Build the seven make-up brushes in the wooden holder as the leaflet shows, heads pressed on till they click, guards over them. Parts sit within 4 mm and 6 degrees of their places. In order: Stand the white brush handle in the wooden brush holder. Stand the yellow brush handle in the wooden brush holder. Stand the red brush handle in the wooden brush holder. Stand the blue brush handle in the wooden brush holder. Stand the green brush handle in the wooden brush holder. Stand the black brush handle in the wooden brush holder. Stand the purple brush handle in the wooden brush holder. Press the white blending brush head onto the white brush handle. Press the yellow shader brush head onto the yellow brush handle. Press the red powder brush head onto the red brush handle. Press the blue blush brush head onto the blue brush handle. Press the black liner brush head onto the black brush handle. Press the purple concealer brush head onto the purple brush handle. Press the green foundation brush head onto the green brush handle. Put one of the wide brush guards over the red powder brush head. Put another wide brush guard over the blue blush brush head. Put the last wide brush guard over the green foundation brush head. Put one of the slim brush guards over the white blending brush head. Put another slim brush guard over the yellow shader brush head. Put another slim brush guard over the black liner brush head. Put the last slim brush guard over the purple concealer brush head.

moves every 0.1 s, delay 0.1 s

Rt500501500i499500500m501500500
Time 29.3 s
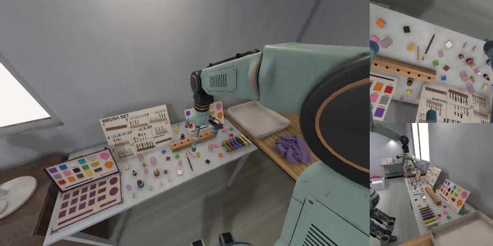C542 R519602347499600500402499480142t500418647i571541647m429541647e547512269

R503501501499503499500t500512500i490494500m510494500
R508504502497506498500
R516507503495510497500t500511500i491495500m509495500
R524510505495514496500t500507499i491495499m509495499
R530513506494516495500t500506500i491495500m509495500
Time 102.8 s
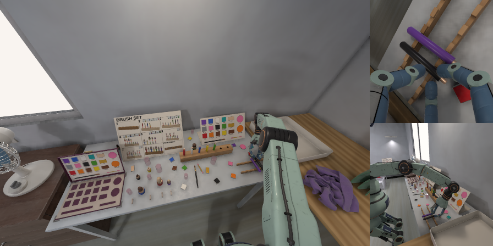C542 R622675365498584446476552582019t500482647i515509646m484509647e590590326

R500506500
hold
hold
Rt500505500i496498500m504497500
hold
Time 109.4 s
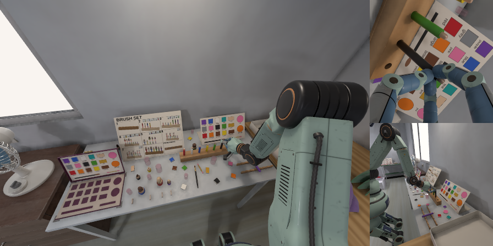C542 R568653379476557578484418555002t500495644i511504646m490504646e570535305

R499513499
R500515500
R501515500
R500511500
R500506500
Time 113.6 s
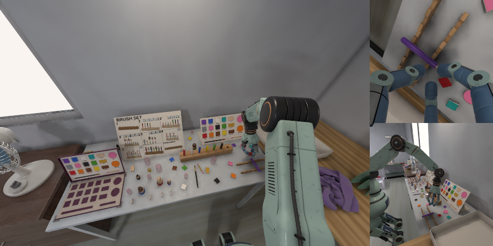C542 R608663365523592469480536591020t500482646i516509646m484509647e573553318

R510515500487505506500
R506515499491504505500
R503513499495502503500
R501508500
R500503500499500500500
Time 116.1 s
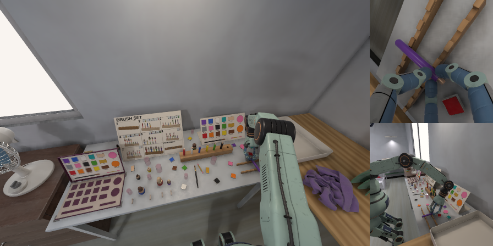C542 R615677364511585448483553583009t500492647i513507647m487507647e582578327

R500502500
Rt500505497m508496496
R500501499i493498497m507498497
R500498499i492497497m508497497
R500494500
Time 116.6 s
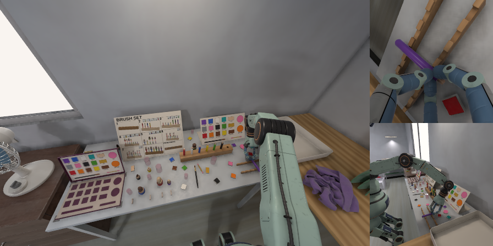C542 R615677364511585448483553583003t500495645i511505646m489504646e582578326

R500489500i491497496m509497496
R500486500t500504498i490496495m510496495
R500485500t500505497i489496494m511496494
R500487500i488495493m512495493
R500492500t500505497
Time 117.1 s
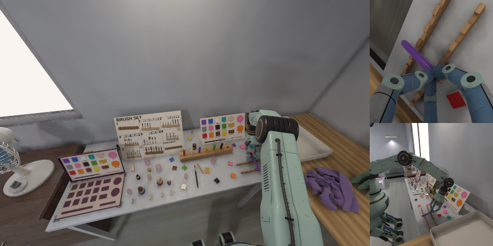C542 R614670364511585448483553583002t500496645i510504646m490504647e581573325

hold
Ri488496494
hold
R500499500501500499500
R499494500504499497500
R496487501508498495500
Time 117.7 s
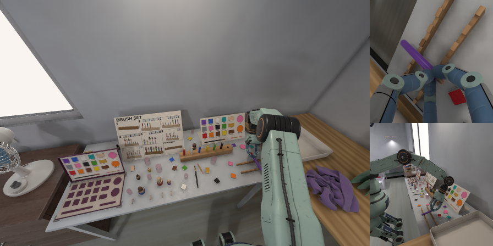C542 R615669364511585449483553583001t500496645i511503646m490503646e581572325

R492481502512496493500
R488479503514495491500
R486480504516495492500
R486482504517494493500
R485483504517494495500
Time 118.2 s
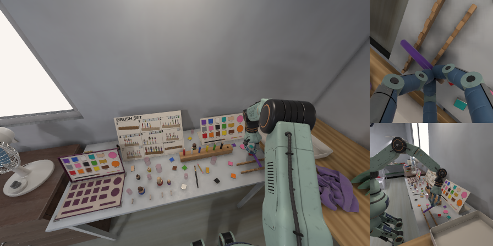C542 R611660366526592470483535592001t500496645i511503646m490503646e573552317

R485484505517494497500
R484484506518494498500
R484485505518495499500
R485487505518496501500
R484488505519495503500
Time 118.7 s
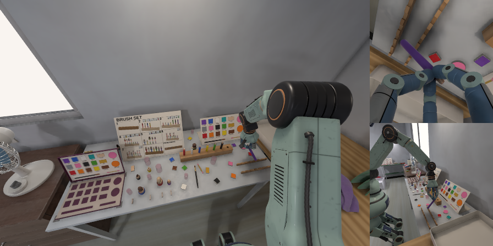C542 R602651370533594508473501596001t500496645i511503646m490503646e564531302

R484489505518495504500
R485489505518496504500
R485490506518496506500
R484491506517496508500
R485492506516497509500
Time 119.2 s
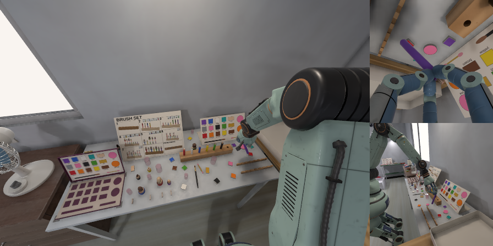C542 R594645374525589539468470590001t500496645i511503646m490503646e562524293

R485494505516497510500
R485496505515497511500
R485498505514496512500
R486500505513496514500
R488501505512497515500
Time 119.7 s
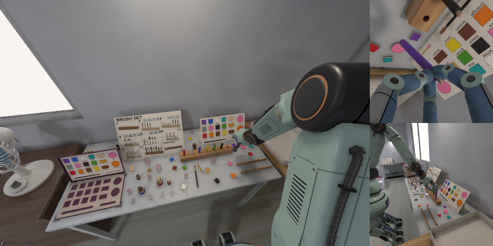C542 R584641378504575566472438573001t500496645i511503646m490503646e564523290

R491505504510498515500
R494509503509498514500
R496513502506498510500
R499513501503499506500
R500508500501500503500
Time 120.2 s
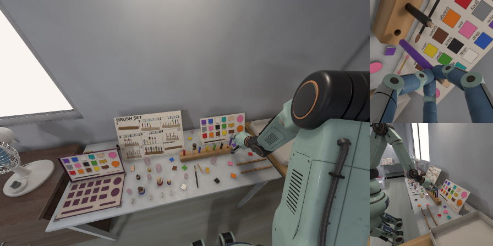C542 R580645380486563576486423562001t500496645i511503646m490503646e570528297

hold
hold
hold
R500506501
R500511501
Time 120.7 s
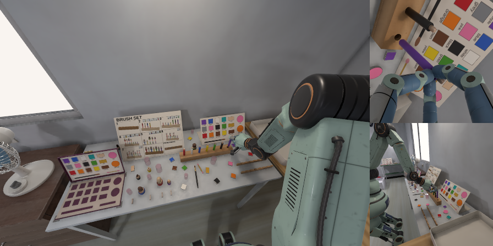C542 R580646380485562577488422561001t500496645i511503646m490503646e570529298

R500511502
R500509503
R501506504
R502505504
R501506502
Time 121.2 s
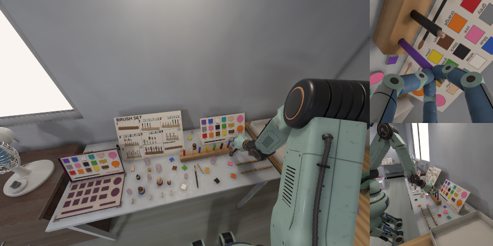C542 R580652382485563577488422561001t500496645i511503646m490503646e572533302

R500508499
R499513499
R499518499
R500517500
R500513500
